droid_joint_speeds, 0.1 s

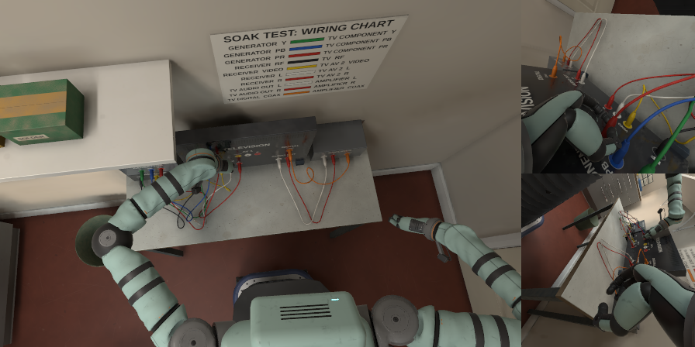R joints 90 127 -115 129 147 -28 -100, 343 -401 124, 39 -12 -91, 29 96 0, 9, tips 14 24 91, 15 54 92, 5 37 62. L joints 89 59 -78 96 106 -68 -26, 573 162 143, 37 34 -86, 1 93 38, 2, tips 14 -28 91, 16 -48 91, 6 -37 54. Torso joints 200. Base. Camera 226 63 1218, 28 -3 -96, -11 -99 0

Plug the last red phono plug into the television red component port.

[0.00, -0.01, 0.00, 0.00, 0.00, 0.00, 0.00, 0.89, 0.000, 0.000, 0.000, 0.000, 0.000, 0.000, 0.000, 0.000, 0.000, -0.02, -0.02, 0.00, -0.05, 0.00, 0.01, -0.04, 1.00, 0.000, 0.000, 0.000, 0.000, 0.000, 0.000, 0.000, 0.000, 0.000, 0.000, 0.000, 0.000, 0.00]
